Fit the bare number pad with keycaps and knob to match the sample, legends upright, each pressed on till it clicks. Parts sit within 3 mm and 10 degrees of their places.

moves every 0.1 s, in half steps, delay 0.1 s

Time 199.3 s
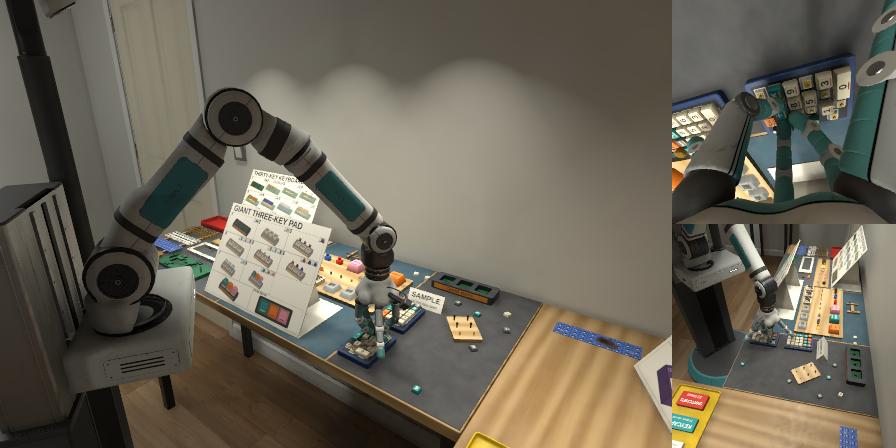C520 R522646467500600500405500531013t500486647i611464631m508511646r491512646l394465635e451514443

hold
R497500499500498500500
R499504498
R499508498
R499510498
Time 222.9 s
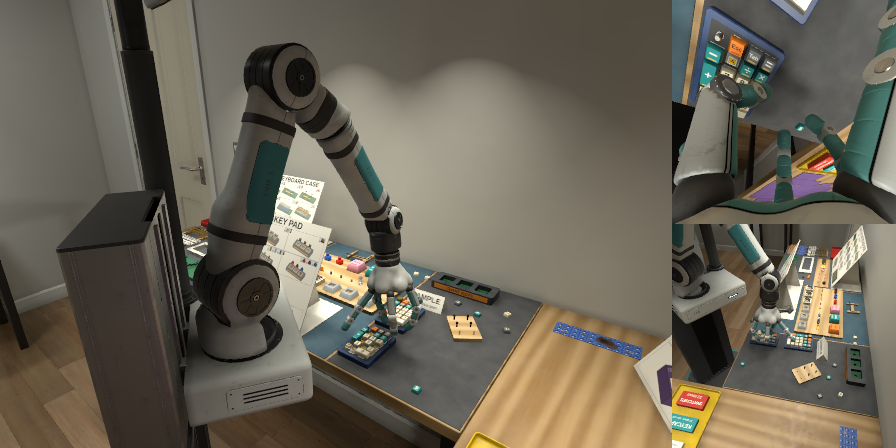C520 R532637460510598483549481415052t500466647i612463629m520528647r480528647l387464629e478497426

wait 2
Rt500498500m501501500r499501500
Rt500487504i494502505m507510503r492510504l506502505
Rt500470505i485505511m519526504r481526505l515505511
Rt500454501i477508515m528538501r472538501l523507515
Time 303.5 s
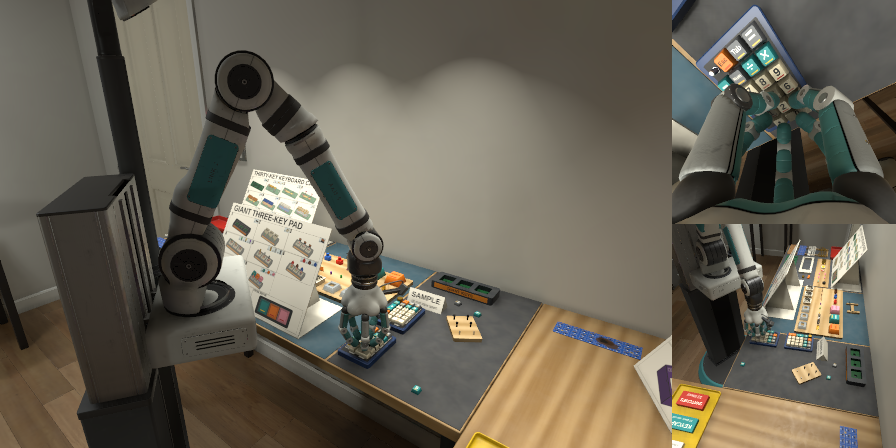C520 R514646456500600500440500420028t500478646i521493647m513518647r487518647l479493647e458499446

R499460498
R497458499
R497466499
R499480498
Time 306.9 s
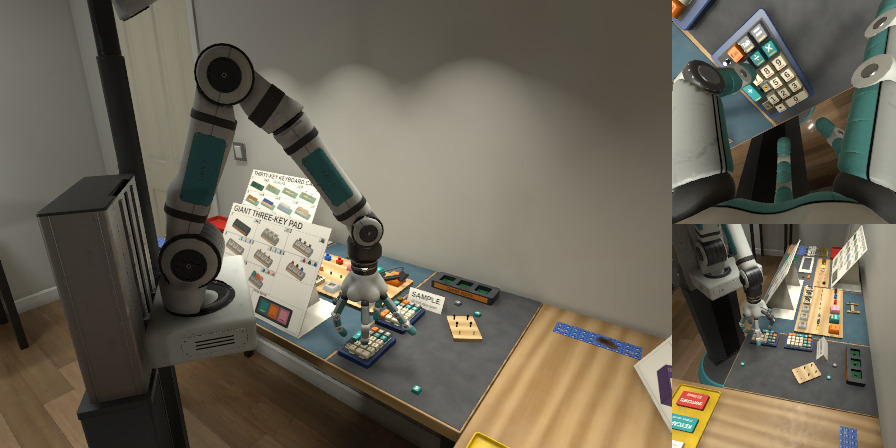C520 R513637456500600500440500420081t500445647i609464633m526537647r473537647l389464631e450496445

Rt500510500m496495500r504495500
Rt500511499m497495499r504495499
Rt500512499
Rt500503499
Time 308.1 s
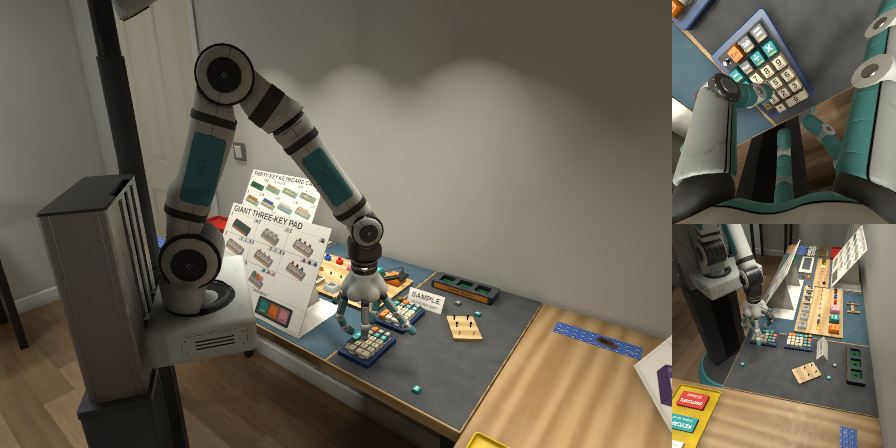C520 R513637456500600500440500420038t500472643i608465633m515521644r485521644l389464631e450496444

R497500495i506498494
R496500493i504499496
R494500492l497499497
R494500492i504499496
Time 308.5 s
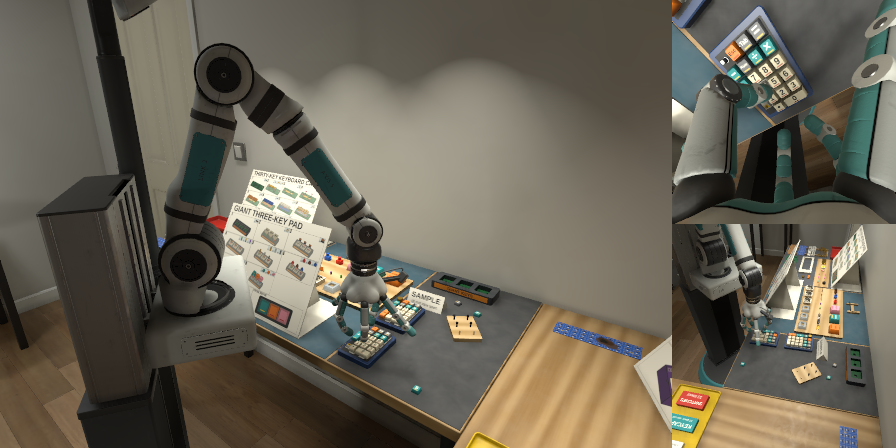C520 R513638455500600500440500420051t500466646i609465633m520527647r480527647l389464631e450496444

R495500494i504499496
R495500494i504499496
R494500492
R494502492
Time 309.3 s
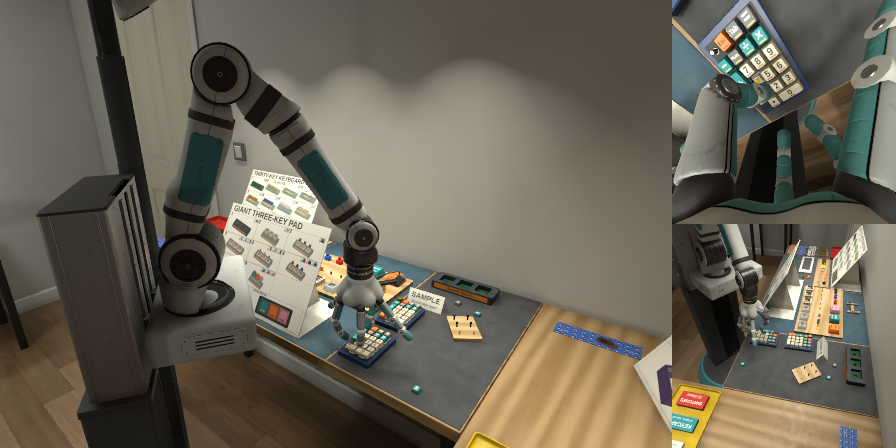C520 R511638453500600500440500420052t500466646i609465633m520528647r480527647l388464630e449495443

R495500494
R494500492
R494502492
R494502492
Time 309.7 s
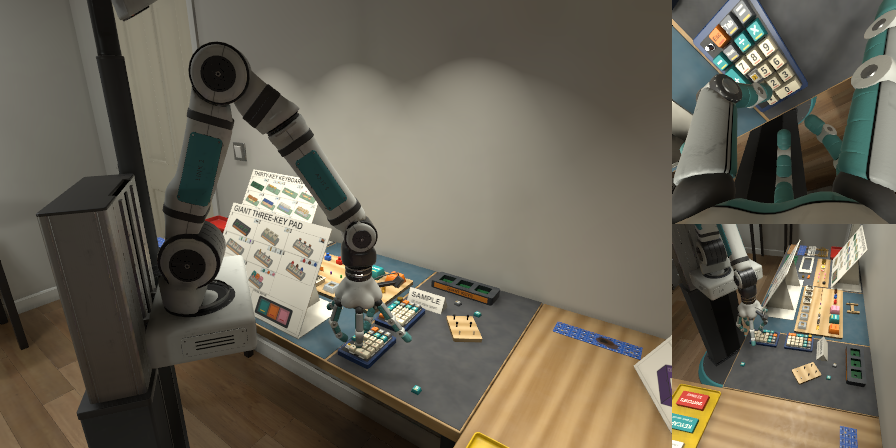C520 R510639451500600500440500420052t500466646i609465633m520528647r480527647l388464630e449495443

R495502494496500505500
R497504495489500508500
R498510496485500510500
R498514496485500510500
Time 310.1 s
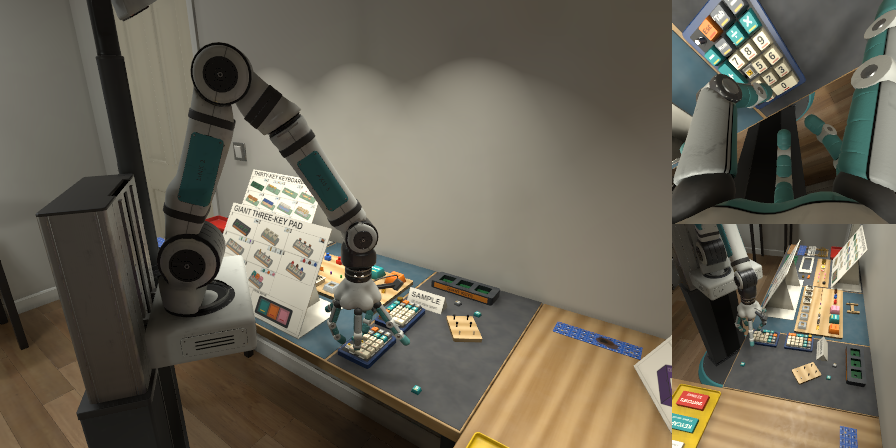C520 R509640450496600495440493420052t500466646i609465633m520528647r480527647l388464630e452496444

R499516498486500512500
R499516498487500509500
R499510498492500506500
hold
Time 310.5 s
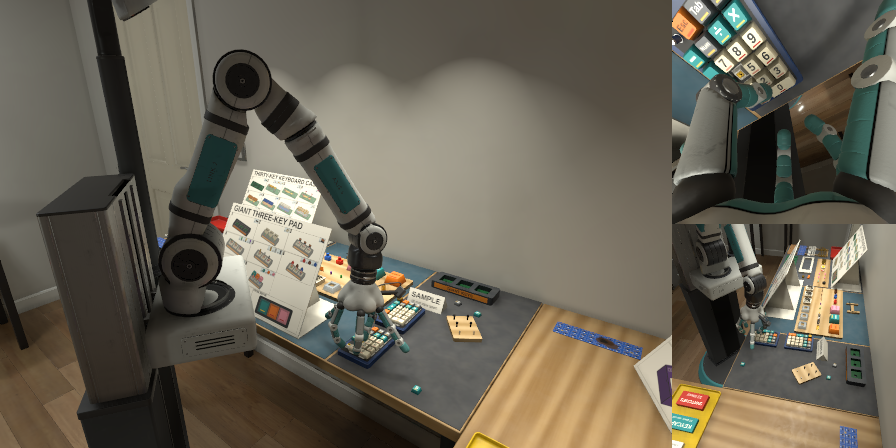C520 R509643450488598484441480422052t500466646i609465633m520528647r480527647l388464630e459499447

R499500498
hold
hold
R497504499
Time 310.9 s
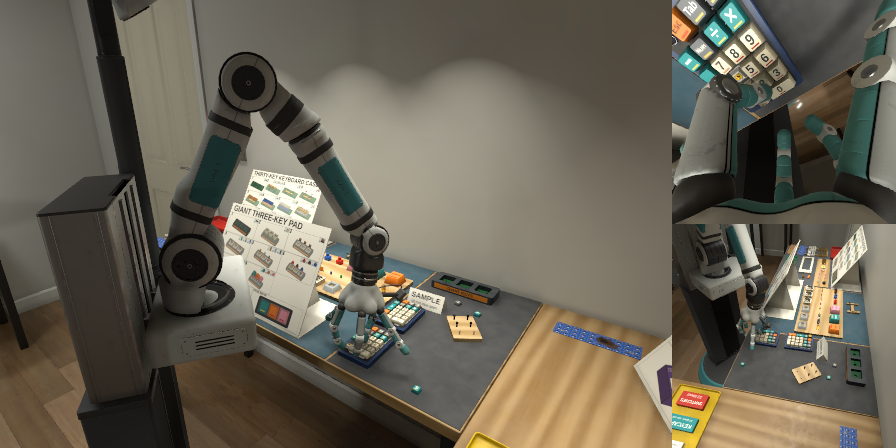C520 R509644450488598484441480422052t500466646i609465633m520528647r480527647l388464630e459499447

R497512499
R499516498
R499514498
R501514502
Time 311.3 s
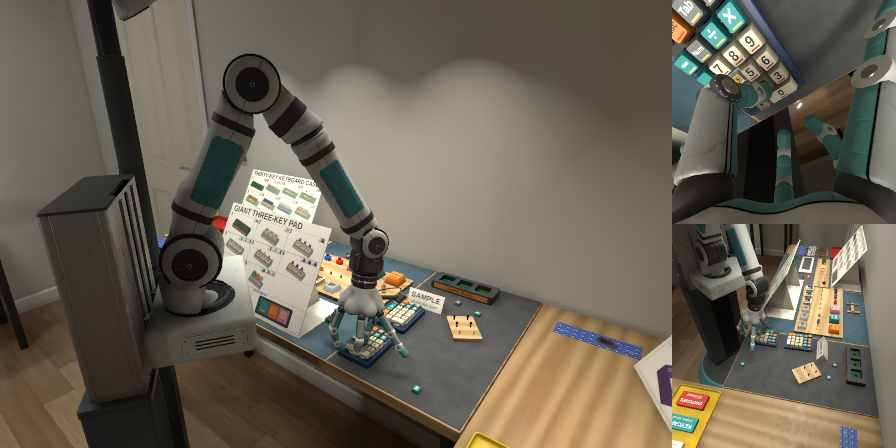C520 R509646450487598484441480422052t500466646i609465633m520528647r480527647l388464630e462500448

R502514504
R502518504t500497502
R502522504t500494503
R498524501498500501500t500490505
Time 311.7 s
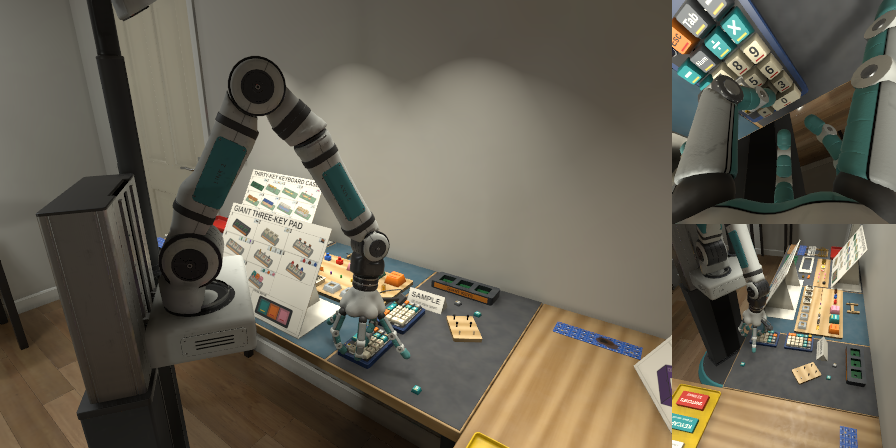C520 R510648452489598485441481422046t500474642i609465633m520528647r480527647l388464630e464501449

R497526499t500486507
R496528497t500482508
R495532496t500478510
R495530494t500474511
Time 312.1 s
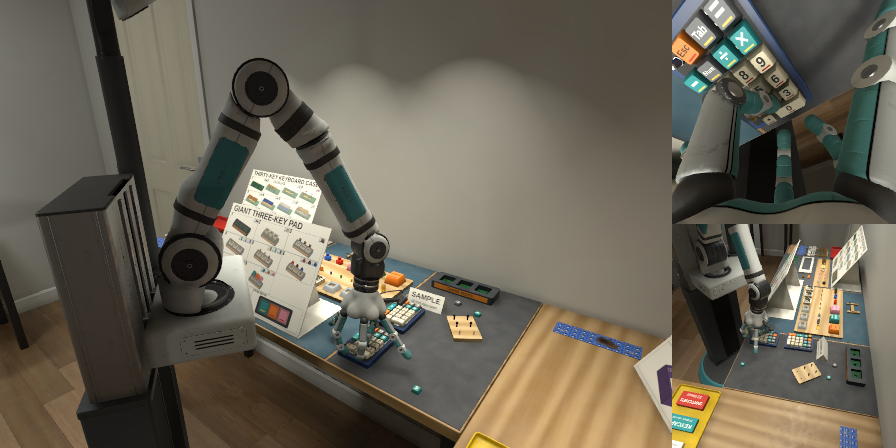C520 R511650453490598486441482421042t500480639i609465633m520528647r480527647l388464630e465502449

Rt500470513
R490516489t500466513
R489502488t500463513
R487496484t500462512
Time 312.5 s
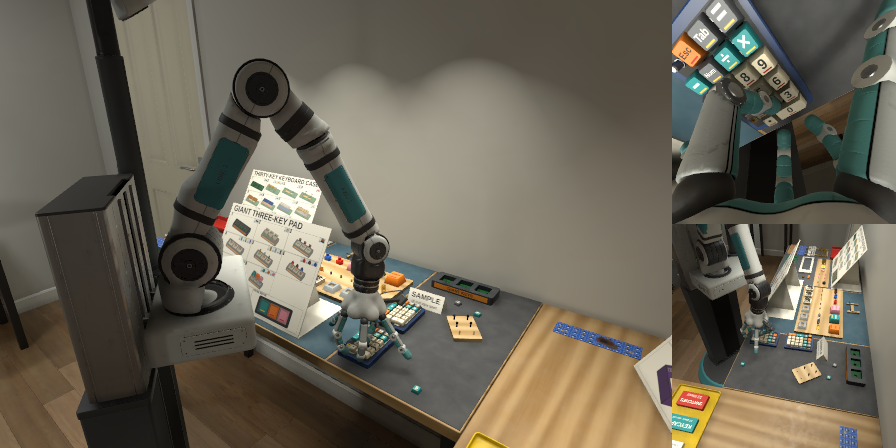C520 R510649452490598486441482421045t500477641i609465633m520528647r480527647l388464630e463501449

R490488485t500464509
R493480490t500468506
R497472499
R493466504t500489500
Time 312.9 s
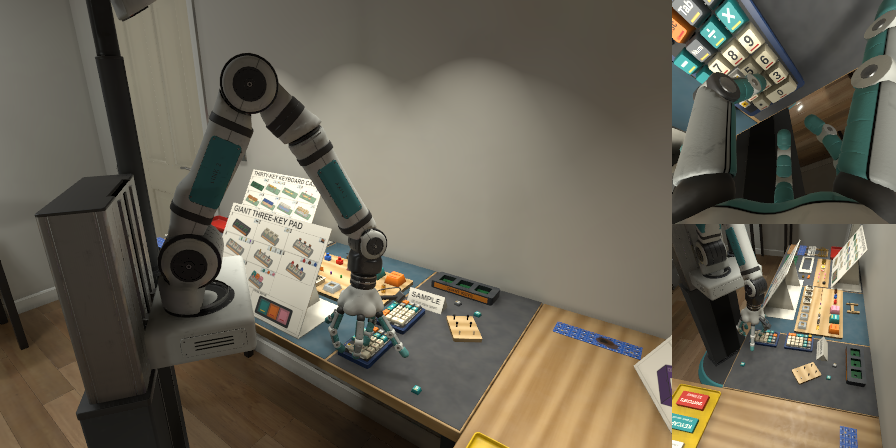C520 R508644450489598485441481422066t500445652i609465633m520528647r480527647l388464630e458499447

R487466505t500511499
R488480502t500523497
Rt500523496
Rt500515496
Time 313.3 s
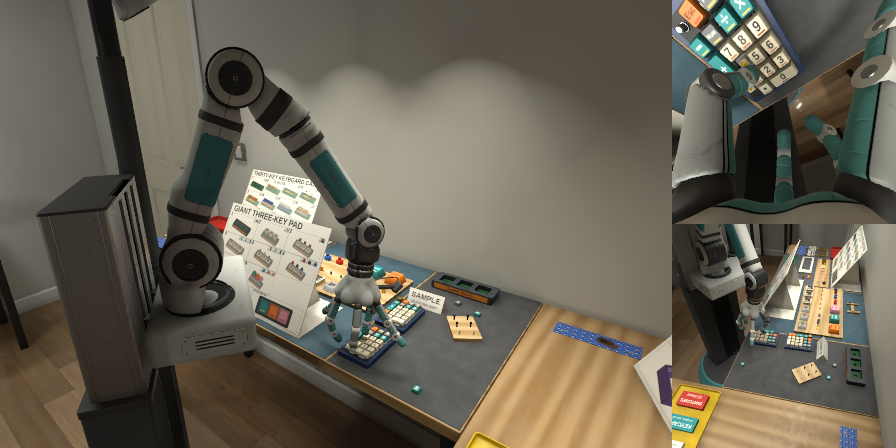C520 R506639451488598484441480422059t500455650i609465633m520528647r480527647l388464630e454497447

R499498498l499500499
R499496498
R499486498
R499468498
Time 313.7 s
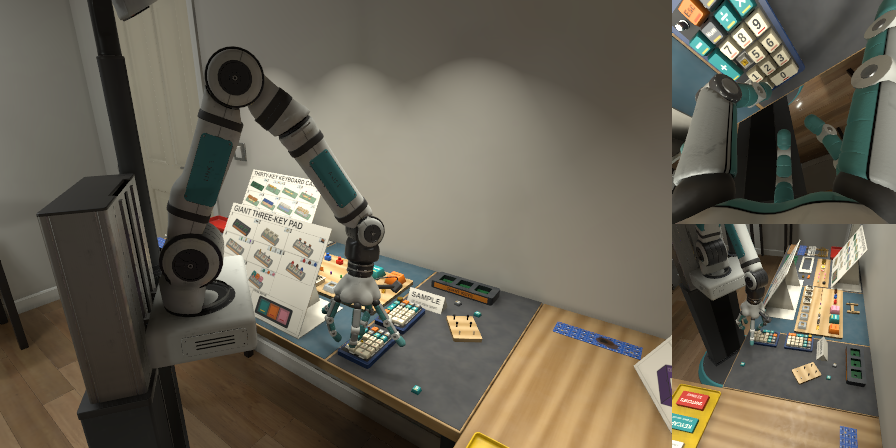C520 R506639451488598484441480422052t500465647i609465633m520528647r480527647l389464631e453497446

R499438498
R497410499
R497398499
R499396498
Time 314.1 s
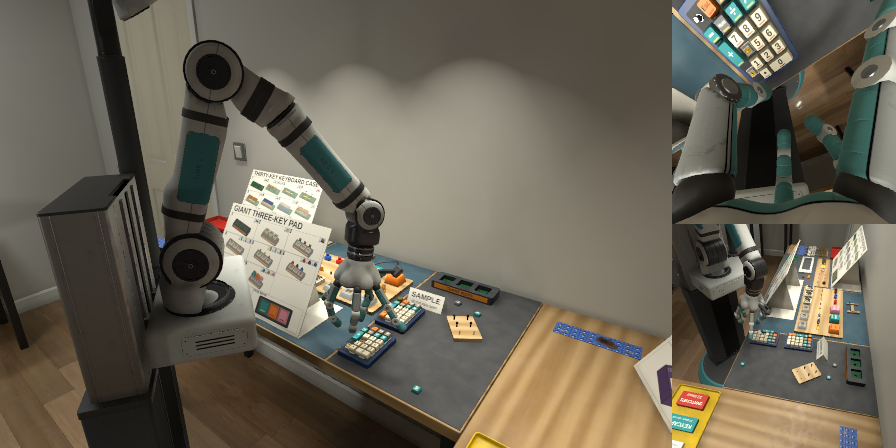C520 R506623451488598484441480422052t500465647i609465633m520528647r480528647l389464631e438493443

R499398498
R501398497
R501398497
R499400498
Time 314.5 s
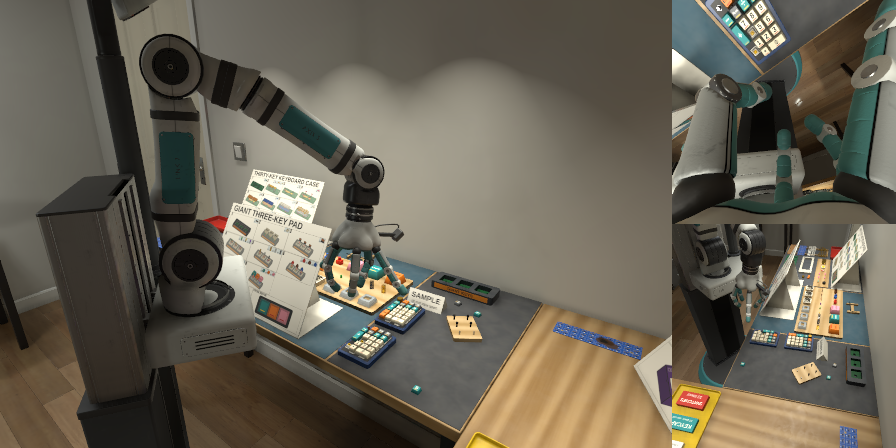C520 R506601451489598484441480422052t500466647i609465633m520528647r480528647l389464631e425492440

R498418501500496500500
R498438505500490500500
R497454515505478497500
R494466528512464494500
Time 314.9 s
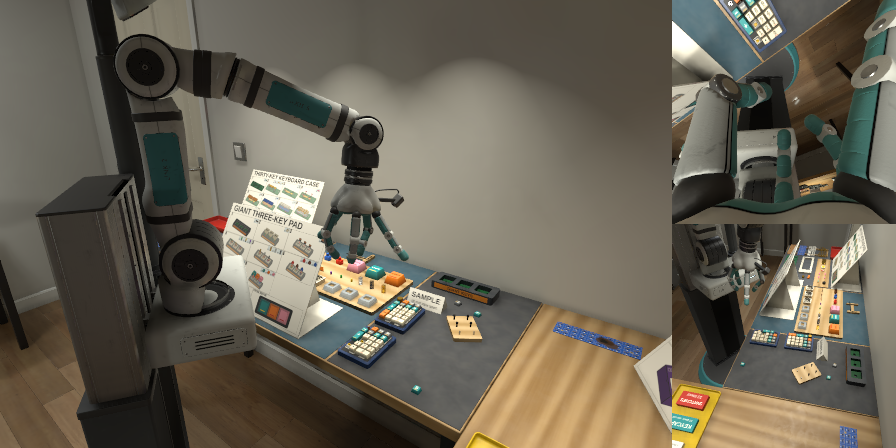C520 R506584452490598484445481418052t500466647i609465633m520528647r480528647l389464631e417492438

R489478544517444493500
R483488558518426495500
R478496570517414498500
R474498575516406501500
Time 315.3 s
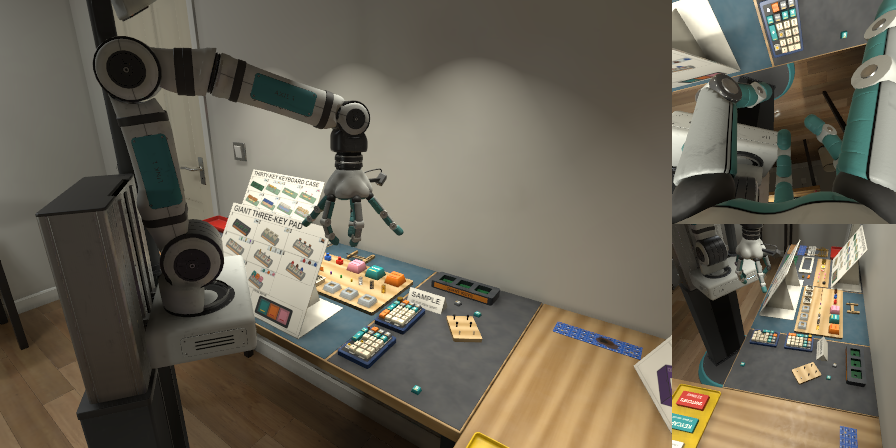C520 R503580463499600494488494401052t500466647i609465633m520528647r480528647l389464631e410493434

R469500575512404501500
R466500574505404502500
R461500572501404502500
R457500570501404502500
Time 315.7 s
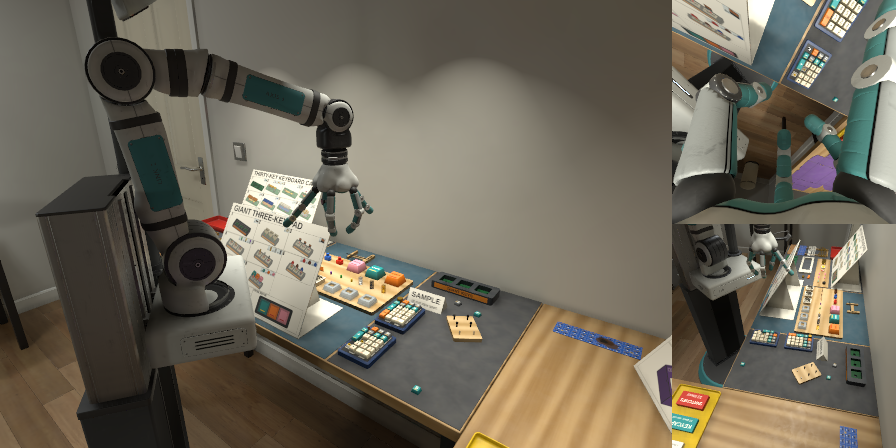C520 R496580480501600499557499418052t500466647i609465633m520528647r480528647l389464631e411494431

R456500566501404502500
R455500564503404501500
R453500565503404501500
R453500565501404502500
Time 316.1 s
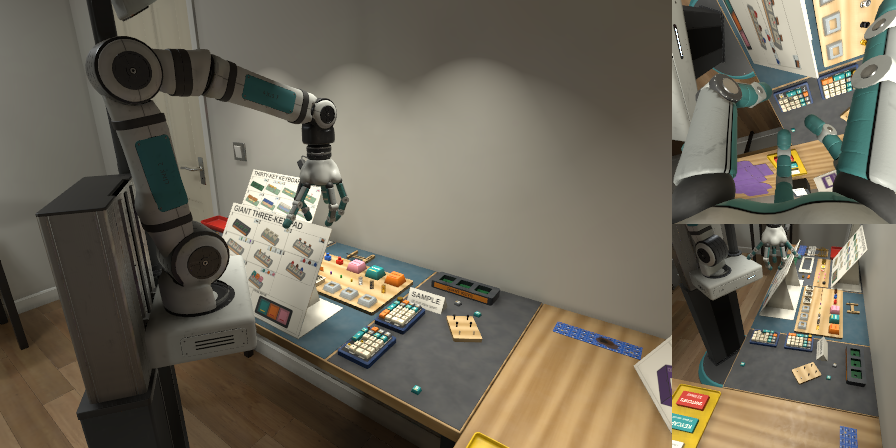C520 R486580496501600500597499478052t500466647i609465633m520528647r480528647l389464631e413493429

R452500563501404502500
R451498562501404502500
R448498561501404502500
R447498559503404501500
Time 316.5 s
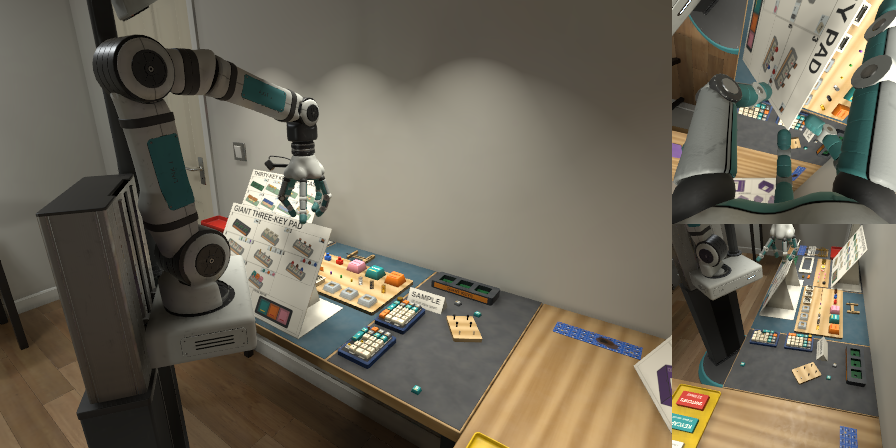C520 R475580510500600499587500549052t500466647i609465633m520528647r480528647l389464631e419493430

R449498554503410501500
R453500547501418502500
R462500536500436500500
R473498526500454500500
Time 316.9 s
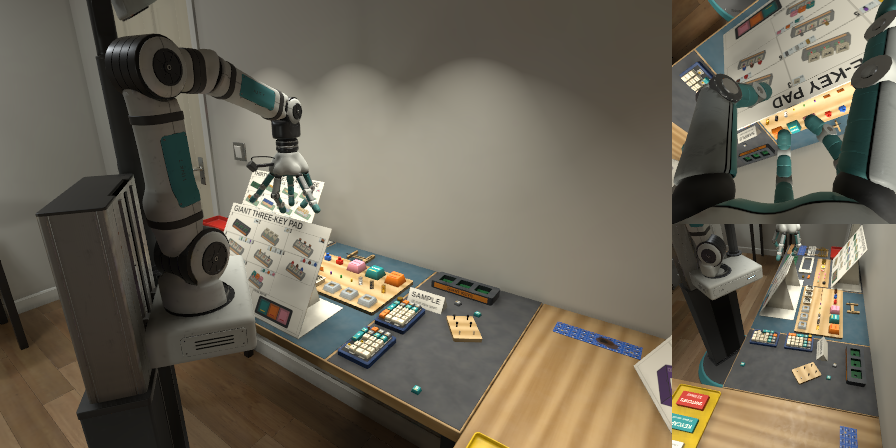C520 R464580522500600499540500592052t500466647i609465633m520528647r480528647l389464631e422492433

R484498513501472502500
R493498504501488502500
R497498499
hold
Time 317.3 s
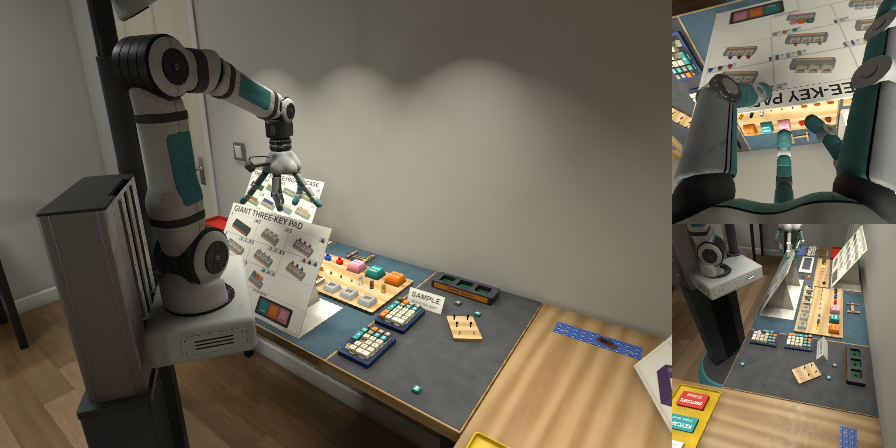C520 R461580525500600499523501597052t500466647i609465633m520528647r480528647l389464631e422492434

hold
B499501500
B495504500
R500500500 B489510500
B483515500
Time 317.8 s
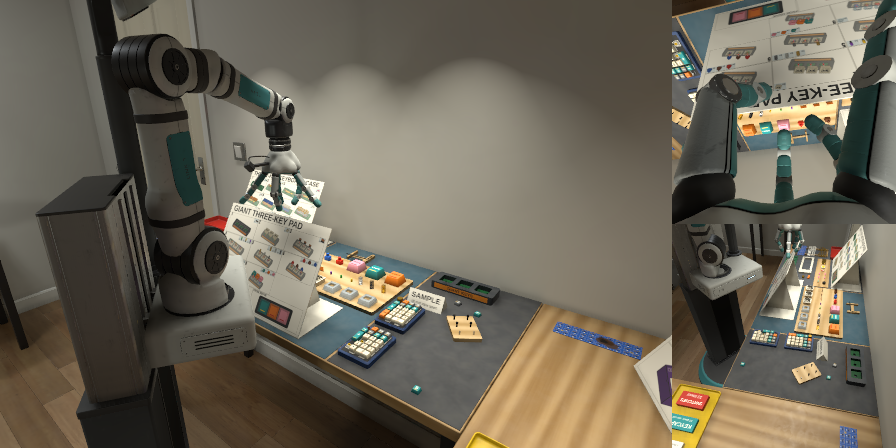C520 R460580525500600500523500597052t500466647i609465633m520528647r480528647l389464631e420492436

B478520500
R496498497 B473524500
B469528499
B466531499
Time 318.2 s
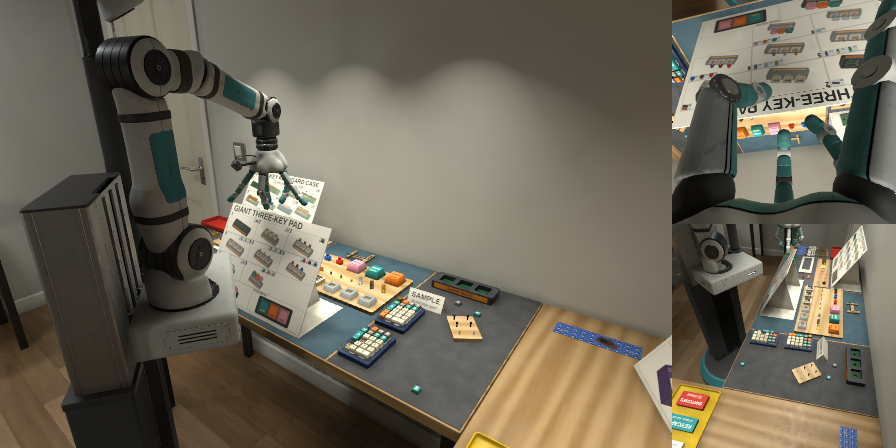C520 R447580532500600500523500597052t500466647i609465633m520528647r480528647l389464631e406492442

B463533500
B461535500
R498498496502498499500 B460536499
B460537499
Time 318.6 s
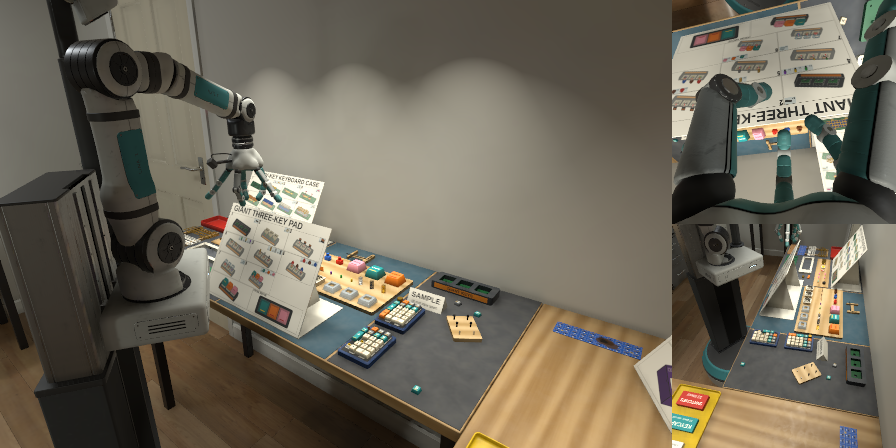C520 R427580541500600500523500597052t500466647i609465633m520528647r480528647l389464631e386492452

R501498497500500500500 B460536500
B461535500
B463533500
B466531499
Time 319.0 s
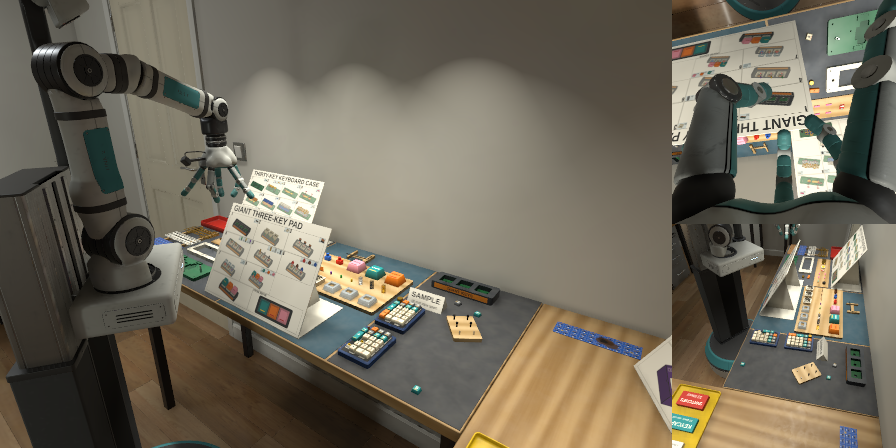C520 R406580551500600500523500597052t500466647i609465633m520528647r480528647l389464631e365492462

B470527499
B474524500
B478519500
B483515500
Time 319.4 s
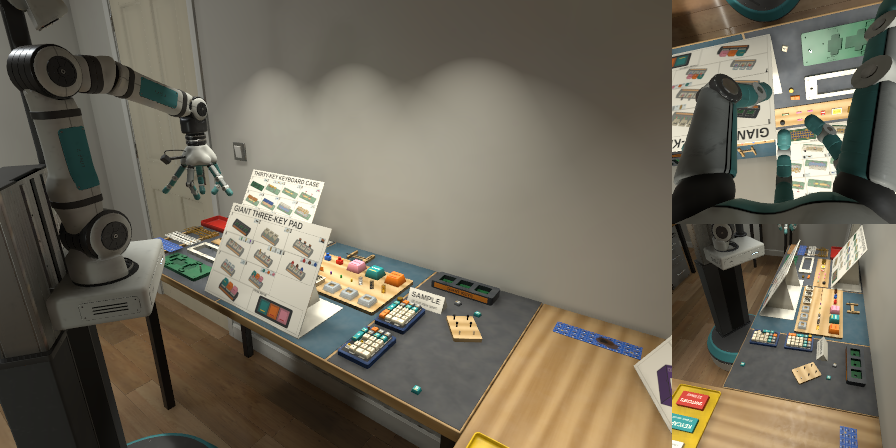C520 R391580559500600500523500597052t500466647i609465633m520528647r480528647l389464631e351492468

B489510500
hold
R504500498
hold
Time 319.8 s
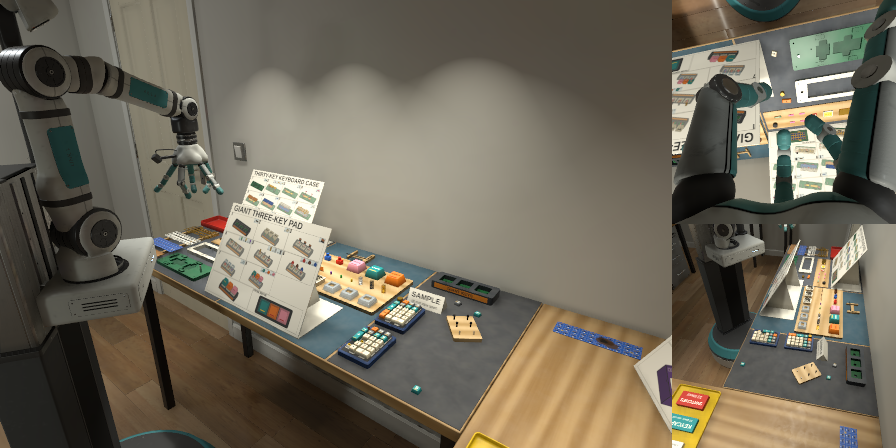C520 R386580561500600500523500597052t500466647i609465633m520528647r480528647l389464631e347492470

hold
hold
hold
hold
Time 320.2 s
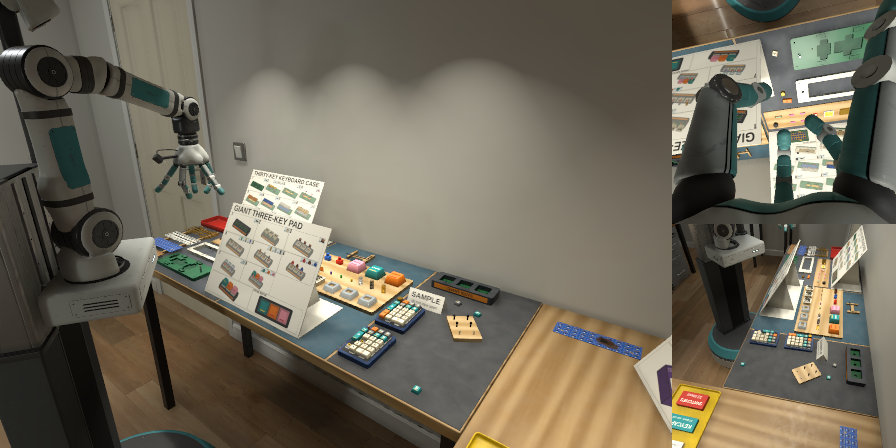C520 R387580561500600500523500597052t500466647i609465633m520528647r480528647l389464631e347492470

hold
R500502500500504500500t500503500i504498496m499497500r502497500
R502508504500508500500t500506500m496495500r504495500
R506522515500522500500t500509500m494492500r506492500
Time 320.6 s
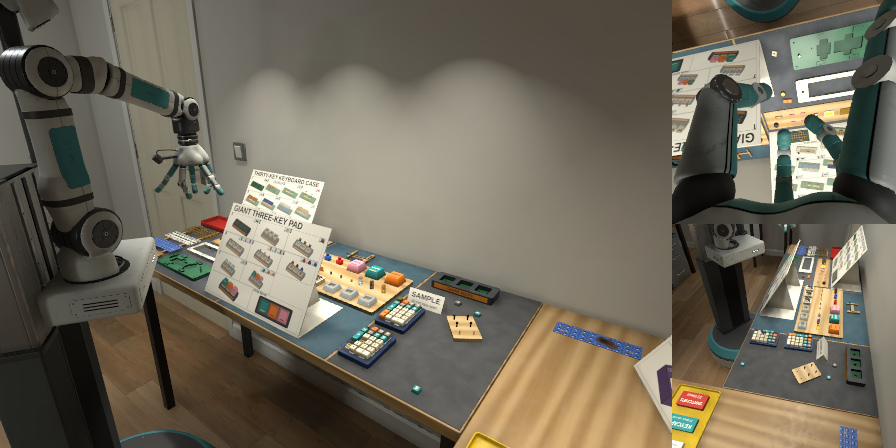C520 R387581561500600500526500597048t500468647i609465632m519526647r482526647l389464631e348492471

R508538528500538500500t500508500m497495500r503495500
R512558544500556500500m497495500r503495500
R516574557500574500500t500501499m499498499r501498499
R523588565502586499500t500508496i501500499m494493496r505493496l500500499
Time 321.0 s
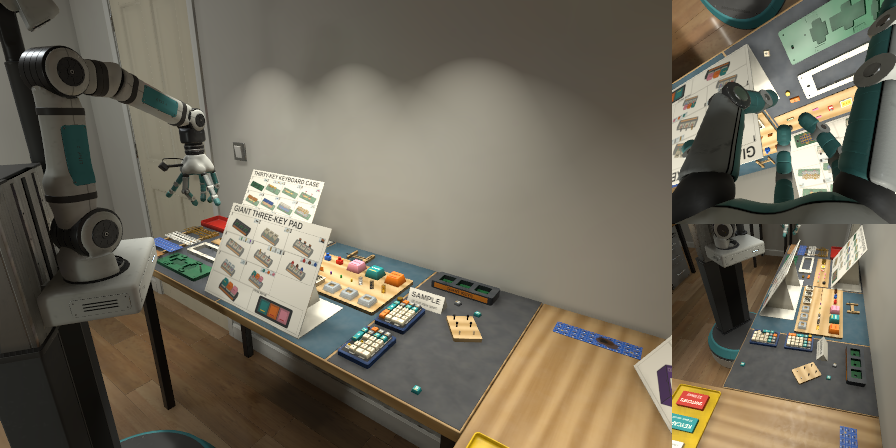C520 R389593571500600499562501578033t500476647i610464632m515520647r485520647l389464631e353492484

R530596566502594499500t500501500i503499497m499499500r501498500l498499498
R540598563499596498500t500504499i502499498m497497499r503497499l498499498
R548598558499596498500t500511494i500500499m494491495r507491495l500500499
R558598546498598496500t500522486i497501503m488483488r513483488l504501503
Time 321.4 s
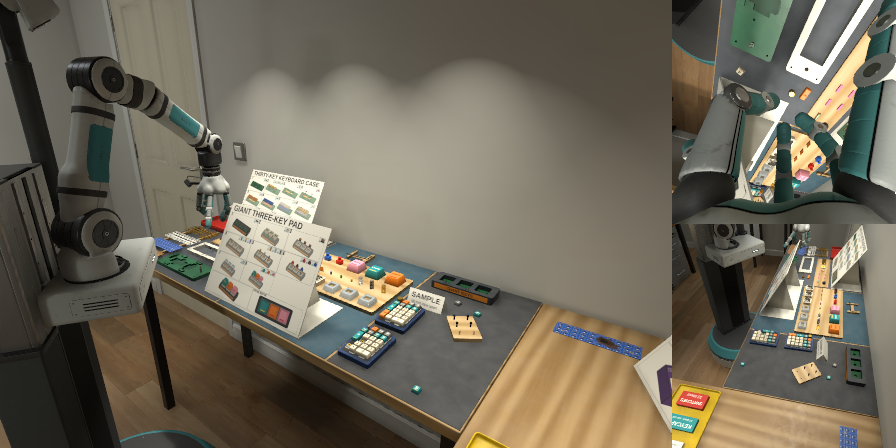C520 R397615585500600497598501518021t500481644i610464632m511515645r489515645l389464631e363498507

R565598529497592495500t500497502i503499497m501502501r499502501l498499498
R560596498497564495500t500497503i503499497m501501502r499501502l497499497
R547590469498534496500t500485510i505499496m506511507r493511507l492497492
R531576459499514498500i503499497l496499496
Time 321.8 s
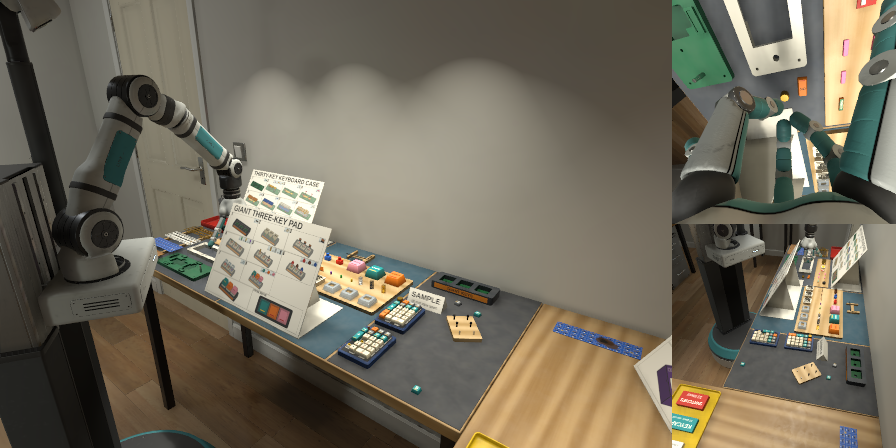C520 R409636586500600494595498469015t500484644i611464631m509513644r491512644l391465633e373507520

R521562467t500494503
R511546478
R503532489
R500516496
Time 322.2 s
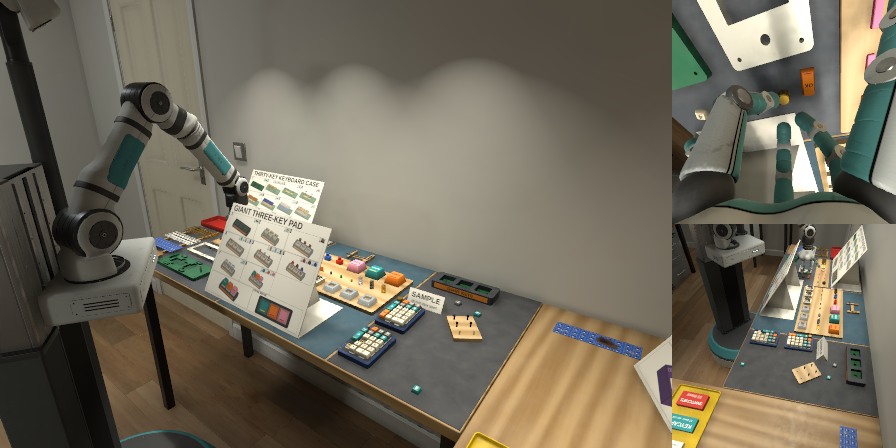C520 R412647582501600494594498467027t500478647i613463629m513517647r487517647l391465633e377511524

R500504496
hold
hold
R499504498
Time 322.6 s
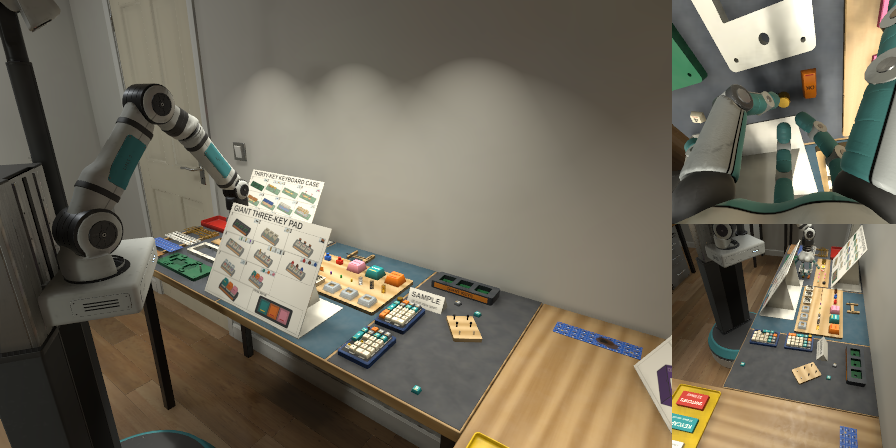C520 R413648581501600494595497467027t500478647i613463629m513518647r487517647l391465633e377511524

R498512496
R498518496
R498520496
R499518498
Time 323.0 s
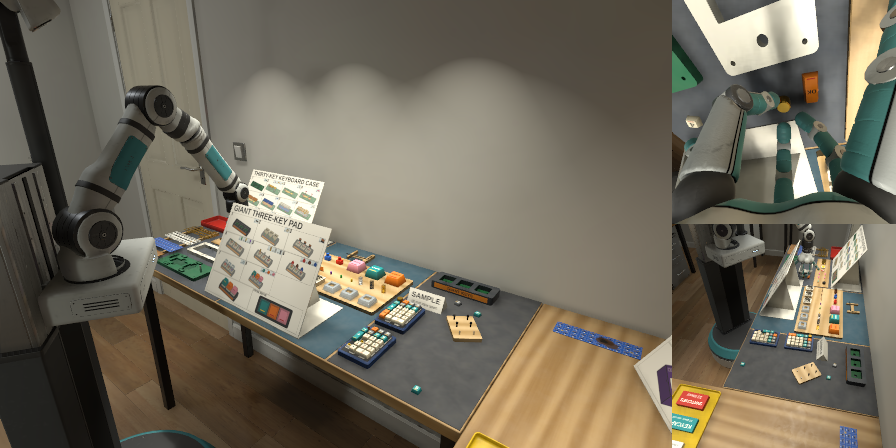C520 R413652581501600494595497468027t500478647i613463629m513518647r487517647l391465633e379513526

R499510498
R499504498
hold
hold
